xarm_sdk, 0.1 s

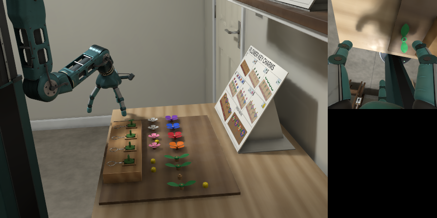R 174 309 65, -4 2 -100, -6 -100 -1, 148, tips 0 -84 153, 73 42 153, -73 42 152. Base. Camera 707 -1031 592, -21 91 -36, 98 21 -5
arm.set_servo_cartesian([174.5, 308.7, 64.8, -179.3, 2.1, -3.6])
arm.set_gripper_position(850)
arm.move_thumb(0.0, -84.4, 152.7)
arm.move_index(72.8, 42.0, 152.7)
arm.move_middle(-72.9, 42.1, 152.4)
base.move(0.0, 0.0, 0.0)

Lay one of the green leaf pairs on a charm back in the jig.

arm.set_servo_cartesian([169.4, 318.0, 54.7, -178.4, 2.7, -2.7])
arm.move_thumb(0.0, -84.1, 152.9)
arm.move_index(72.8, 42.6, 152.5)
arm.move_middle(-73.3, 41.9, 152.3)
